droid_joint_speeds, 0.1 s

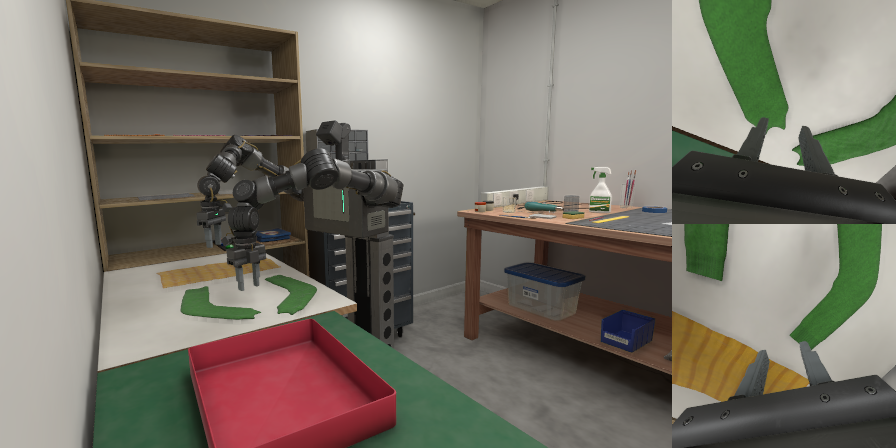R joints 122 5 -131 76 -60 40 -138, 608 -132 177, -1 0 -100, 89 46 0, 44. L joints 109 4 -130 64 -62 33 -119, 645 145 87, 0 0 -100, -100 1 0, 44. Torso joints 645. Base. Camera 1253 1140 461, -70 -69 -17, -70 71 -3

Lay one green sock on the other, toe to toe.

[-0.46, 0.02, 0.08, -0.41, -0.10, -0.24, 0.78, 0.60, -0.06, -0.01, -0.01, -0.02, 0.03, -0.04, 0.01, 0.60, 0.000, 0.000, 0.000, 0.00]
